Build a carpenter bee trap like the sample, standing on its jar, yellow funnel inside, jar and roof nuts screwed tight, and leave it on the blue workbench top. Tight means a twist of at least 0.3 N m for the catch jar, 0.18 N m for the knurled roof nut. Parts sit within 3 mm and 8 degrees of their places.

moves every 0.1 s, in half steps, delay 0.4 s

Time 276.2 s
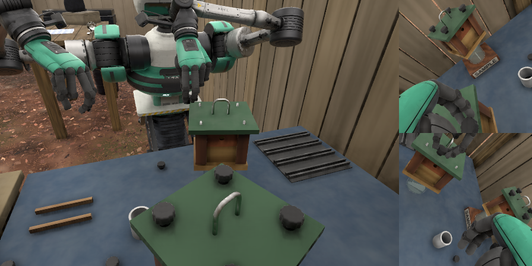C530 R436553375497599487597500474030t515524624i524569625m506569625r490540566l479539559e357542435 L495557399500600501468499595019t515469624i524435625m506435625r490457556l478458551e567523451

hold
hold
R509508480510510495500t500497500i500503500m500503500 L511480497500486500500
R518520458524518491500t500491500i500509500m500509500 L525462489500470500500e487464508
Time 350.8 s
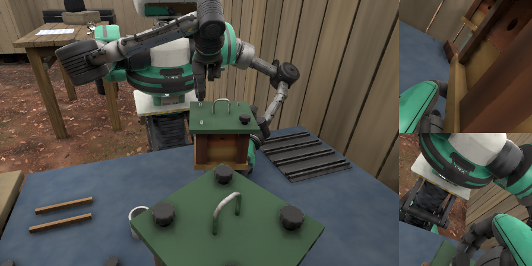C530 R504558408500600500495500600019t515528625i523563625m506563625r490543556l478542551e433536401 L519612396409530470469500595085t515504624i524406625m506402625r490460566l479461560e592578506

Lt500488502i499506501r500500499l500500499
Lt501474501i499513500m500511499r500500497l501500498
Lt501461499i499519500m500517498l501500497
Lm500518498r500500497
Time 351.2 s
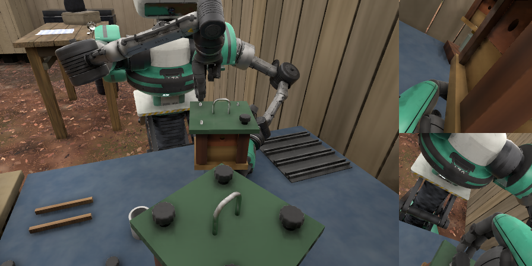C530 R504558408500600500495500600019t515528625i523563625m506563625r490543556l478542551e433536401 L519612396409530470469500595083t515505624i524407625m506407625r490460566l479461560e592578506

Lt501463498i499520500m500519498r500500497l501500497
Lr500500497
Lr500500497l501499498
Lr500500497l500500498
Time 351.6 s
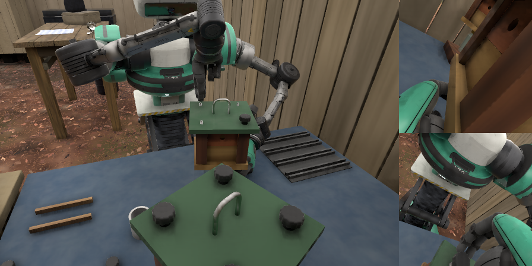C530 R504558408500600500495500600019t515528625i523563625m506563625r490543556l478542551e433536401 L519612396409530471469500595078t515501625i524408625m506408625r490460564l479461557e592578506

hold
R499502502 Lr500499498l500499498
R499506502
R500508500
R498508499 Lt502463498r499499499l500499499
R497508501
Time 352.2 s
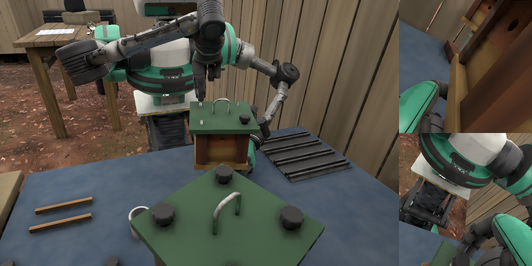C530 R504558408500600500495500600019t515528625i523563625m506563625r490543556l478542551e433536401 L519612396409530470469500595078t515502625i524409625m506408625r490460559l479461553e592578506

R499510502
R500508500 Lr500499499l500499499
hold
hold
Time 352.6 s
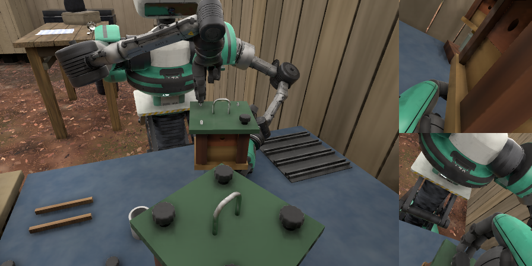C530 R504560408500600500495500600019t515528625i523563625m506563625r490543556l478542551e433537400 L519612396409530470469500595078t515502625i524409625m506408625r490459558l479459552e592578506

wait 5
R500500500500504500500
R500500500500526500500t501516495i499491497m500494497
R500500500500554500500t501517495i499490497m500493497
R500500500500584500500t502517495e422502493
